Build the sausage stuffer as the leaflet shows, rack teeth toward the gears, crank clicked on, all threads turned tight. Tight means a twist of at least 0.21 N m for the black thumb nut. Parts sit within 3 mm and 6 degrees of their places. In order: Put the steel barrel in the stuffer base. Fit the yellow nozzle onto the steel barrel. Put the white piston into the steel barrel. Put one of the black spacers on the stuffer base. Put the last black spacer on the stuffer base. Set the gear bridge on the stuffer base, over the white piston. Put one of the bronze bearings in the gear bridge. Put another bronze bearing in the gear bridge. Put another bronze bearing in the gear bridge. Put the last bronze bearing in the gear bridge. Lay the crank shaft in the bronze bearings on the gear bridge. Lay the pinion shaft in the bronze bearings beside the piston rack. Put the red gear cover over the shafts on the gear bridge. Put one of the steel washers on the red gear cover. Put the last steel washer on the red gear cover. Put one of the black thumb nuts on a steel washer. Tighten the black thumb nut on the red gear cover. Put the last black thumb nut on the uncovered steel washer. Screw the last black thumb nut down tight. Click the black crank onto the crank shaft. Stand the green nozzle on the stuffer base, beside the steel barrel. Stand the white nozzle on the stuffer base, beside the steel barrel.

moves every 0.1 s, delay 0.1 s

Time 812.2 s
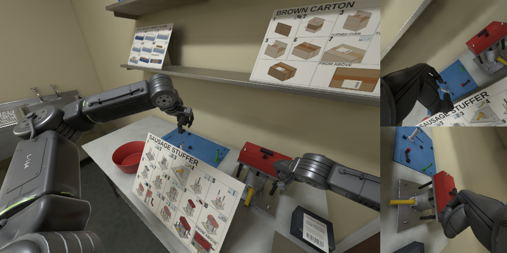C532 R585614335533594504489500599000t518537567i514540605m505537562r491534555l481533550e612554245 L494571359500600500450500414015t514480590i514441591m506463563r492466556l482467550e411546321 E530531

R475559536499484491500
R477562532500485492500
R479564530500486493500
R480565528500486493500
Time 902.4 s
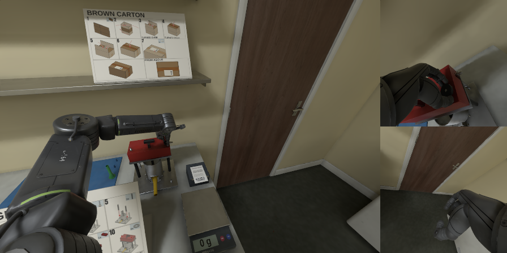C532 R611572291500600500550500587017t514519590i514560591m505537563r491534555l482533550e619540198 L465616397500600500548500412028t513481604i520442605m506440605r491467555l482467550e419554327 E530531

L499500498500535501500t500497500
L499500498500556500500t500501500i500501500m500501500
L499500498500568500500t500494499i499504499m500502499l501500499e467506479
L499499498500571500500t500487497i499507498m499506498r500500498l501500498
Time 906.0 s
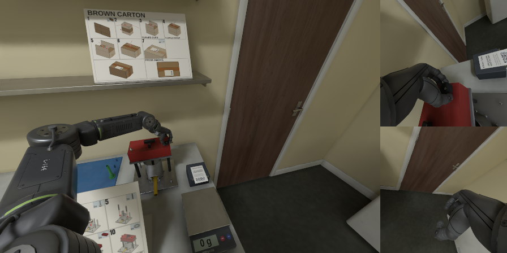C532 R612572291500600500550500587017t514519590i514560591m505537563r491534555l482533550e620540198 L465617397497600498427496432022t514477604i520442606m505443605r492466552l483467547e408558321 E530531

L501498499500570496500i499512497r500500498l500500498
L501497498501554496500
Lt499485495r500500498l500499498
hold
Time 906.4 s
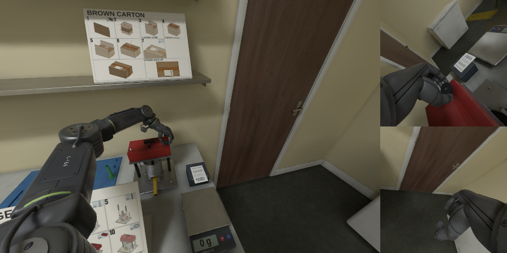C532 R611572291500600500550500587017t514519590i514560591m505537563r491534555l482533550e619540197 L465617397499600500400499494021t514478604i520443606m505444605r492467550l482467545e419562327 E530531

Lt498491497i499508498m500505498r500499498
Li499507498l500499499
L500498498500501500500
Lt500489498m500506498r500499499
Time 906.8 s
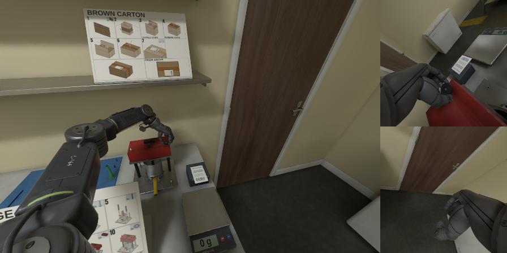C532 R611571291500600500550500587017t514519590i514560591m505537563r491534555l482533550e620540197 L465616397500600500400500500022t512479604i520443606m505444605r492466548l482466543e422562329 E530531

Li499507498
Lr499499499
Lt500494499i499504499m500503499
L499498498500499500500t500499500i500501500m500501500r500501500
L499498498500488500500t500501500i500499500m500499500
L499499498500467501500t500502500i500498500m500498500e471491486
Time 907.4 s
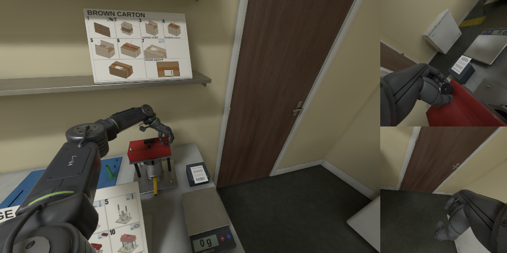C532 R611571291500600500550500587017t514519590i514560591m505537563r491534555l482533550e620540198 L465616397500600500400500501023t513479605i520443606m505444606r491465547l482465543e422563329 E530531

L499499498500447501500i500498500m500498500
L499499497501437500500t500503500i500498500m500498500
L500499497501434498500t500507499i500492499m500492499r500500502l500500501
L501499498502435498500t500507500i499492499m500491499r500500504l500502504
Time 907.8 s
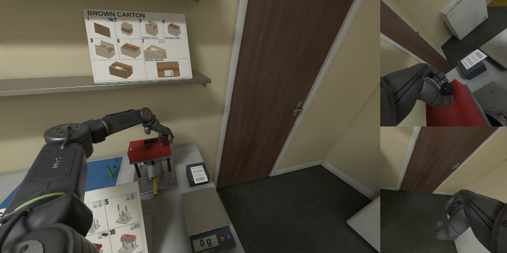C531 R611572291500600500550500587017t514519590i514560591m505537563r491534555l482533550e620540198 L464617397497600499410496456029t512481605i521439606m505440606r492466547l482465543e412559324 E530531

L502498499502436498500i499493499m501492499l500501503e494490495
L503498500503433498500t500502500i499498500m501498500
L502497500503430499500t500497500i500502500m501502500r500500505l501501504
L502497500504426500500t500497500i500505500m500505500e529491519
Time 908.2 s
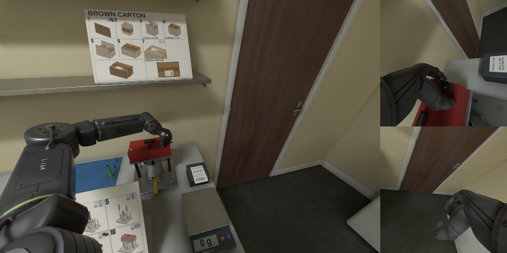C531 R612572291500600500550500587017t514519590i514560591m505537563r491534555l482533550e620540198 L465617396498600497462497407044t512488605i520431605m505431605r492466551l482466546e408557320 E530531

L501497500503427501500i500501500m500501500
L500497500503444501500t501492499i500503500m500503499r499500500
L500498500502467502500t500497500i500503500m500504500r499500500
Lt500496500i500509500m500509500
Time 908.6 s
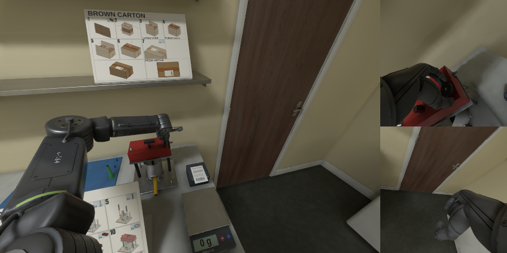C531 R612572291500600500550500587017t514519590i514560591m505537563r491534555l482533550e619540198 L465617397501600499538499407037t513484604i520435605m506435605r492466555l482468550e417554326 E530531

L499499498500497501500t500497500i500504500m500504500r500500501
L499499498500518500500i500504500m500505500
L499499499500542500500t500499500i500504500m500504500e475503486
L499500499500561500500t500495499i500502500m500502500r500500499
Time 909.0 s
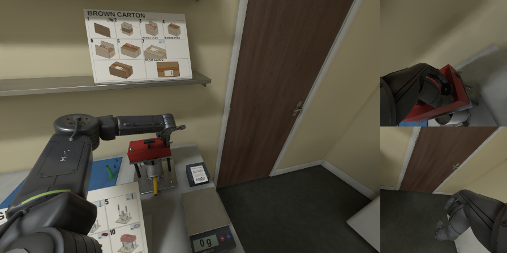C532 R611572291500600500550500587017t514519590i514560591m505537563r491534555l482533550e619540198 L465617397500600500545500411026t513480604i520441605m506441605r491466556l482468550e419554327 E530531

L498500498500570500500t500488497i499504499m500504498r500500497l500500498
L499500498500571500500t500483495i499506498m500506497
L498499499500569499500i499507498m500508497l501500498
L498499500501566499500i499510498m499510497r500500498l501499498
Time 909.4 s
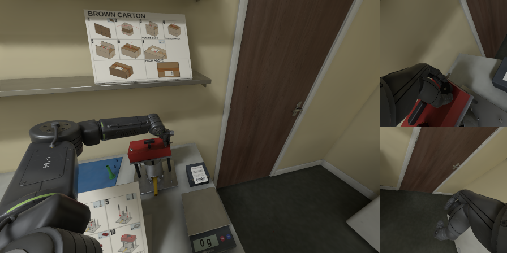C531 R612572291500600500550500587017t514519590i514560591m505537563r491534555l482533550e620540198 L465617397499600498476498403022t514477604i520442605m505442605r491466553l482468548e409556321 E530531

L499498501501565498500r500500498
L499498500501566498500r500500498l500500498
L500498500501569497500t499486496r500500498l500500498e537511526
L500498500501566496500t499491498i499506499m500506499l500500499
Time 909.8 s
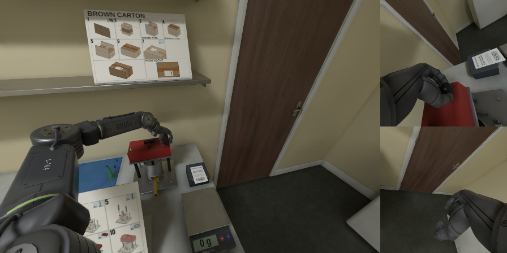C531 R611572291500600500550500587017t514519590i514560591m505537563r491534555l482533550e619540198 L464617397497600498418496443022t515477604i520442605m504442605r491466551l483467546e410559322 E530531

L501498499501547496500t500498500i500501500m500502500r500500501l500500501
L501498499501518497500t500501500i500499500m500499500
L500499499501482500500i500499500m500498500
L499499498500454501500t499501500i500498500m500497500
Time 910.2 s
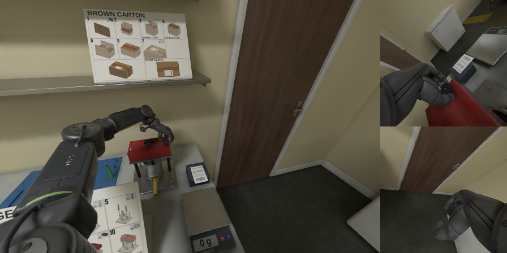C532 R611572291500600500550500587017t514519590i514560591m505537563r491534555l482533550e619540198 L465617397500600500400500495024t515479604i520441606m504442605r492466551l482467546e420562328 E530531

Re500500502 L499499498500439500500t499502500i500497500m500497500e462486476
L500498498501435499500t499507500i500493500m500493500r500500501l501500501
L501499498502435498500t499508500i500493499m501493499r500500502
L503499498502436498500t499506500i500496499m501496500l500500502
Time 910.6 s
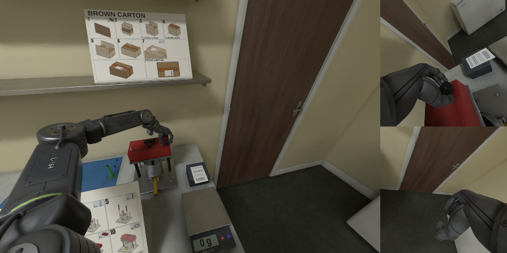C531 R611571291500600500550500587017t514519590i514560591m505537563r491534555l482533550e620540198 L464617397497600499418497442031t514481604i520437606m504437605r492466552l482467547e410558322 E530531

L503498498503434498500t499504500i500499500r500500502
L503497500503431499500t499499500r500500502l500500502
L501496501503427500500t499498500
L501496501503425501500t500492500i500503500m500503500
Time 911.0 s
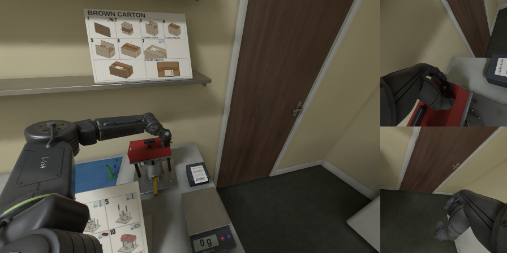C531 R612572291500600500550500587017t514519590i514560591m505537563r491534555l482533550e620540198 L465617396499600497477497403041t513487604i520433605m505433605r492467554l482467549e409555321 E530531

L500497500503439501500t500498500
Lt500496500i500508500m500508500
Lt499497500i500510500m500505500
Li500505500m500505500
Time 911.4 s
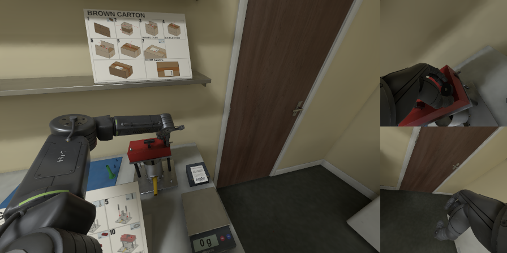C532 R611572291500600500550500587017t514519590i514560591m505537563r491534555l482533550e619540198 L465616397501600500545500410033t513482604i520437605m505437605r492466555l482467550e418554327 E530531

L499500498500513501500t500497500i500504500m500505500
L499500499499537501500t500499500i500501500
L499500499499557500500t500496499i499504499m500501499
L499500498499569500500t500491497i499506498m500503498r500500498l500500498e468504479
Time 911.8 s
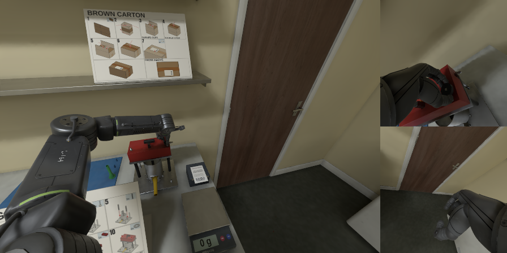C532 R611572291500600500550500587017t514519590i514560591m505537563r491534555l482533550e619540198 L465617397499600500536500407025t513480605i520442606m505443606r492466555l482467550e417554326 E530531

L499499498500571499500t500485496i499508498m500505498
L499499499501570499500t500485496i499510498m500507498r500500497l501500498
L499498500501567498500m500508497l501499498
L498498500501566498500m500509497r500500498
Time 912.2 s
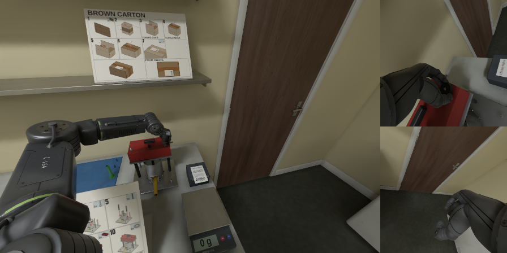C532 R612571291500600500550500587017t514519590i514560591m505537563r491534555l482533550e620540198 L465617396498600497462497408022t513476604i520442605m505442605r492466553l482467548e408556321 E530531

L499498500501567498500i498510497r500500498l500500498
L500498500501571497500r500500498l500500498
L500498499501568497500t500491497i499507498m500506498l500500499
L501498499501549496500t499497500i500502500m500502500r500500501l500500501
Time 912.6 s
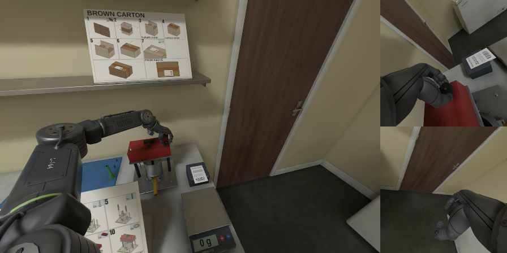C531 R611572291500600500550500587017t514519590i514560591m505537563r491534555l482533550e619540198 L464617397496600498410496458022t514477604i520442605m506442605r492467551l482467545e412559324 E530531

L501498498501522497500t499500500i501500500m500499500
Re500500503 L500498498501485499500t499501500i500499500m500498500e489495494
L499499498500456500500t499501500i500498500m500497500
L499499498500440500500t500502500i500497500m500497500
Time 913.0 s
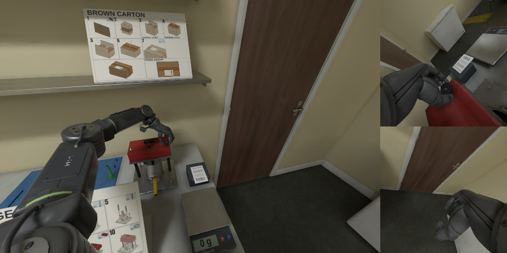C532 R611572291500600500550500587017t514519590i514560591m505537563r491534555l482533550e619540197 L465617397499600500400499491025t514479604i521441606m506441605r492467551l482467546e419562327 E530531

L500499498501435499500t500506500i499493500m500494500r500500501l500500501
L501498498502435498500t500508500i499492499m500492500r500500502
L503498498502436498500t499507500m500495500l500500501
L503497499503434498500i500499500m500499500r500500502l500500501
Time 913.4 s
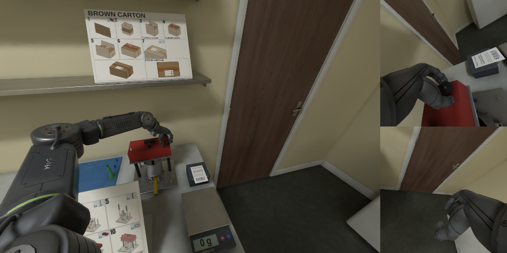C531 R612571291500600500550500587017t514519590i514560591m505537563r491534555l482533550e620540198 L464617397497600498429497430037t513484604i520434606m506434605r492467552l482467547e409558321 E530531

L502497500503431499500l500500501
L501497501503427500500t500499500m500502500r500500502l501501503
L501497501503426501500t500493500i500502500l501500502
L500498500503437501500t500498500i500502500m500502500
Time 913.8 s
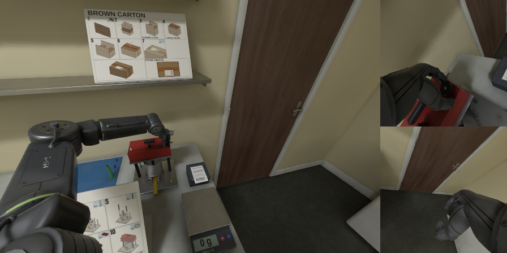C531 R612571291500600500550500587017t514519590i514560591m505537563r491534555l482533550e620540198 L465617397500600498496498400042t513487604i520433605m506433605r492467555l482467549e410556322 E530531

L500498500503460501500t500494500i500508500m500507500e528496516
Li500511500m500511500
L499499498500494501500i500506500m500505500
L499499498500512501500t500497500i500505500m500505500
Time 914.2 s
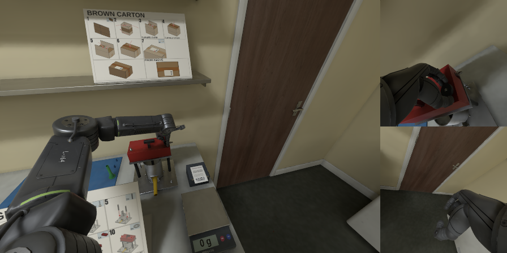C532 R611572291500600500550500587017t514519590i514560591m505537563r491534555l482533550e619540198 L465617397500600500548500412029t513481604i520440606m506440605r492467555l483467550e419555327 E530531

L499500498499535501500t500497500i500501500m500501500
L499500498499555500500t500501500i499502500
L499499498499568500500t500494499i499505499m500503499r500500499
L499499498500571499500t500487497i499508498m499506498r500500498l500500498
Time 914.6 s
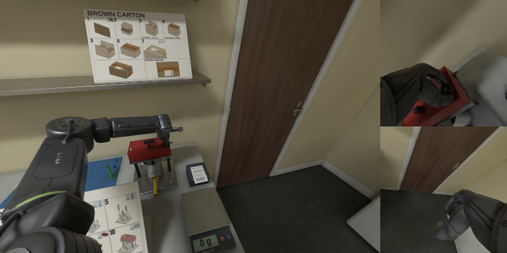C532 R611572291500600500550500587017t514519590i514560591m505537563r491534555l482533550e619540198 L465617397499600499522499402025t513480605i520442606m506442606r492467556l483467550e414556325 E530531

L499499498501570499500t500483495i499511497m499509497r500500497e485503488
L499498499501568499500l500500498
L499498500501566498500t501486496i498512497r500500498l500500498
L499497500501567498500t501487496m500509496r500500498
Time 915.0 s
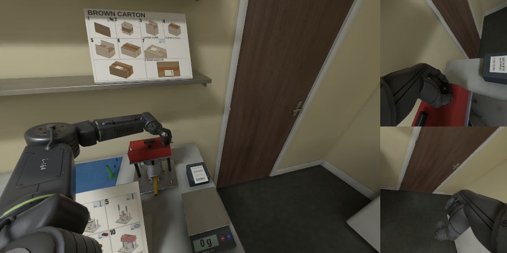C532 R612571291500600500550500587017t514519590i514560591m505537563r491534555l482533550e620540198 L465617396498600498447497415022t513477604i520442606m505442605r492467553l482467548e408557320 E530531

L500497500501570497500r500500498l500500498
L501497499501569496500i499512496m500508497r500500498
L501497498501552496500
Lt499487496r500500498l500499498
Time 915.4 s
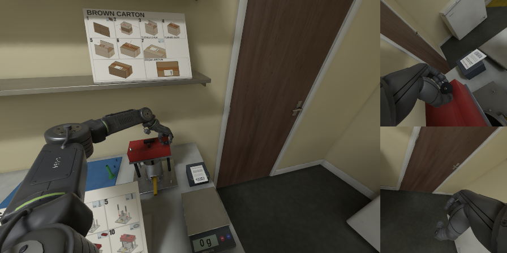C532 R611571291500600500550500587017t514519590i514560591m505537563r491534555l482533550e619540198 L464617397497600499403497474022t514477604i520442606m505443605r492467551l482467546e415561326 E530531

L501497497500513498500
Lt499491498i499508498m501504499r500499498
Li499509498l500499499
Lt501488497m500506498l500499499
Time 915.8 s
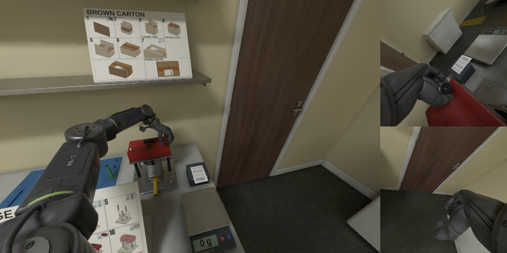C532 R611571291500600500550500587017t514519590i514560591m505537563r491534555l482533550e620540197 L465617397500600500400500500022t512478604i520443605m505443605r492467549l482466544e422562329 E530531

Lt501486496i498510497m500507497r499499499
Lt500493499i499505499m500504499
L500498498500499500500t501500500i500499500m500499500r500500501l500501501
L500498499500486500500t500501500r501501501
Re500499502 L499498499501464501500t500501500i500498500m500498500e471490484
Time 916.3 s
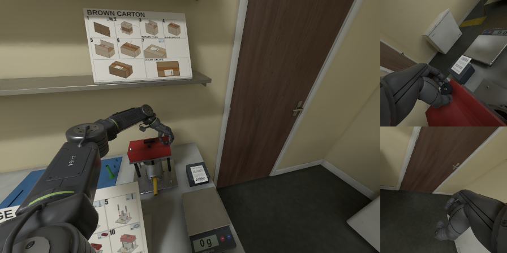C532 R611571291500600500550500587017t514519590i514560591m505537563r491534555l482533550e620540197 L465617397500600500400500500024t512479604i520443606m505443605r491465547l482465543e422562329 E530531

L499499499501446501500t500502500i500498500m500498500
L499499498501437500500t500502500i500497500m500497500
L500499497501435498500t500507500i500492500m500492500r500500502l500500501
L502499498502435498500i499492499r499499504l500500503
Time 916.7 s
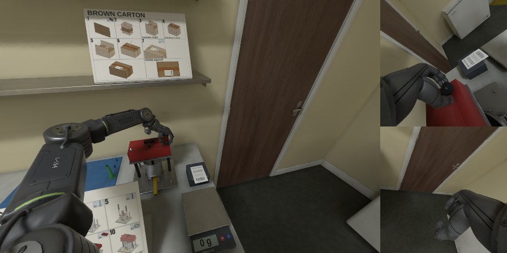C531 R611571291500600500550500587017t514519590i514560591m505537563r491534555l482533550e620540198 L464617397497600499411497454029t512481604i521439606m505440606r492466548l482466544e412559324 E530531

L503498498502435498500i499495499m500495500r499500504l500501502
L503497499503433499500i499500500r500501503l500500502e506490504
L502497500503429499500t501498500i500502500m500503500r500500504l501501504
L501497501504426500500t501496500i500501500m500502499
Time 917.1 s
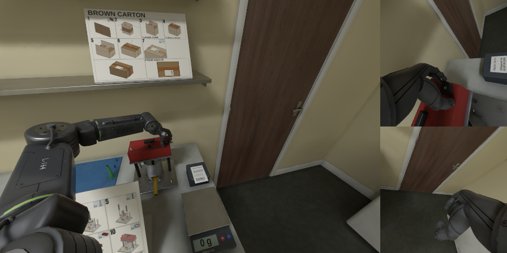C531 R612572291500600500550500587017t514519590i514560591m505537563r491534555l482533550e620540198 L465617397499600497465497407042t512487604i520432605m505433606r492466553l481466547e408556321 E530531

L500497501504427501500t501491499i500503500m500504499r500499501l501501501e542490525
L500498500503446501500t500497500i500504500m500504500r500500501l500500501
Lt500497500i500509500m500504500
Lt500501500i500505500m500504500
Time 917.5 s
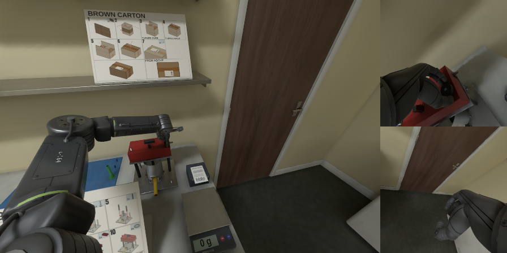C531 R612572291500600500550500587017t514519590i514560591m505537563r491534555l482533550e620540198 L465617397501600500539499408032t513481604i520436605m505437605r492466555l482467549e418554327 E530531

L499499498500499501500t500502500i500505500m500505500
L499499499500520501500i500504500
L499500499499544501500t500499500i500501500m501500500r500500499
L499500499499562500500t501491499i500503499m500502499r500500498l500500499
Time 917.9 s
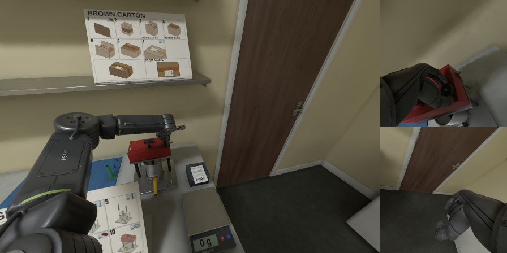C531 R611572291500600500550500587017t514519590i514560591m505537563r491534555l482533550e620540198 L465617397500600500544500410028t512483604i520442605m505442605r492466556l482467550e419553327 E530531

L499499498499570500500t501485497i499506498m500505498r500500497l500500498
L499498498500571499500t501482496i499508498m499508498l501500498
L498498499501569499500t500485496i499508498m500507498r500500498l501500498
L498498500501566498500i499510498m500509497r500500498l501500498
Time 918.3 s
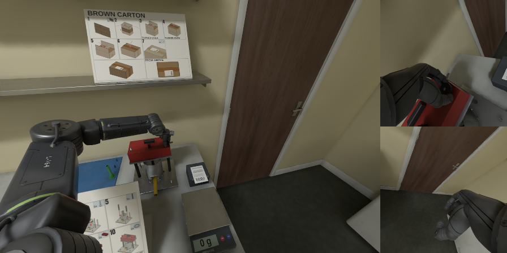C531 R612572291500600500550500587017t514519590i514560591m505537563r491534555l482533550e620540198 L465617397498600497475497403022t514477604i520443605m505442605r492466553l482467549e409556321 E530531

L498498501501565498500r500500498l500500498e511507507
L499498501501566498500r500500498l500500498
L500498501501569497500t498486496r500500498l500500498
L500498500501564496500t499492498i499506498m500505498r500500499l500500499
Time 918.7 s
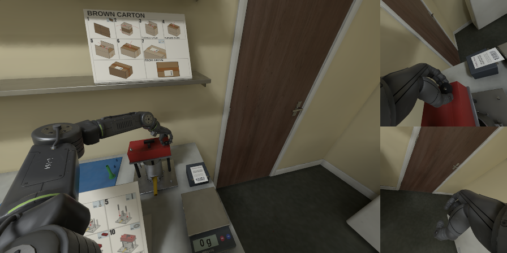C531 R611572291500600500550500587017t514519590i514560591m505537563r491534555l482533550e619540198 L464617397497600498417496445022t515477604i520443605m506443605r492466551l482467546e410558323 E530531

L501497499501544496500t499499500i500501500m500501500r500500501l500500501
L500498499500514497500t500501500i500499500m500499500
Re500500502 L499498499500478499500t499501500i500499500m500498500e483493491
L499498499500452501500t499501500i500498500m500498500
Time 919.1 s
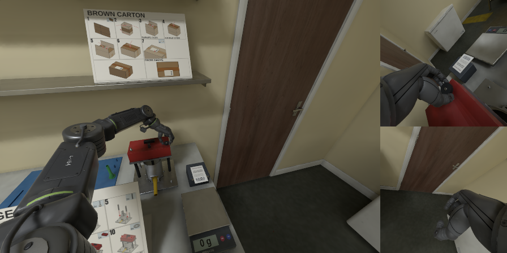C532 R611572291500600500550500587017t514519590i514560591m505537563r491534555l482533550e619540198 L465617397499600500400499495024t516479604i520442606m506442605r492467551l482467546e421562328 E530531

L499499497501439500500t499502500i500498500m500497500
L500499497501435499500t499507500i499493500m500493500r500500501l500500501
L502499497502435498500t498508500i499493499m500493500r500500502
L503498498502436498500i499495499m500496500l500501502
